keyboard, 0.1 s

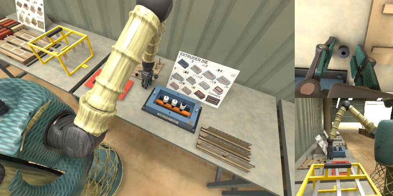R 37 839 716, 0 100 0, 65 0 76, 44. Base. Camera 863, 4 82 57, 100 -5 0

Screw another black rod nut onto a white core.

> f1 x40
